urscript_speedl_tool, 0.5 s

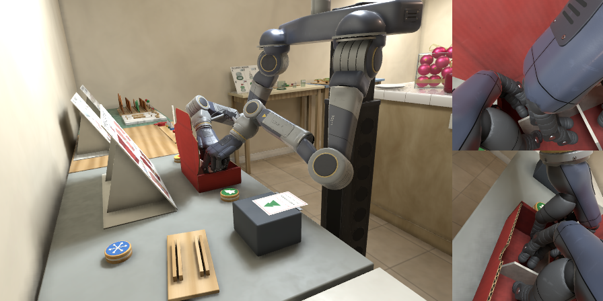R -56 362 964, 6 99 -10, 30 -11 -95, 25, tips 15 27 124, 23 67 126, 6 66 125, -10 41 64, -22 39 56. L -58 360 893, -18 98 6, 88 13 46, 24, tips 15 -27 124, 24 -66 126, 6 -66 125, -10 -40 63, -21 -39 58. Base. Camera 397, -2 30 95, 100 6 0

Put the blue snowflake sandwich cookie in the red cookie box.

speedl(in_tool([0.001, 0.000, -0.013, 0.00, 0.00, 0.00]), a=5) # right
rq_move(191) # right
set_thumb([0.000, 0.000, 0.000]) # right
set_index([0.000, 0.000, 0.000]) # right
set_middle([0.000, 0.000, 0.000]) # right
set_ring([0.000, 0.000, 0.000]) # right
set_little([0.002, -0.001, 0.003]) # right
speedl(in_tool([0.001, -0.001, -0.010, 0.00, 0.00, 0.00]), a=5) # left
rq_move(190) # left
set_thumb([0.000, 0.000, 0.000]) # left
set_index([0.000, 0.000, 0.000]) # left
set_middle([0.000, 0.000, 0.000]) # left
set_ring([0.000, 0.000, 0.004]) # left
set_little([-0.001, 0.000, 0.002]) # left
set_base([0.000, 0.000, 0.000])
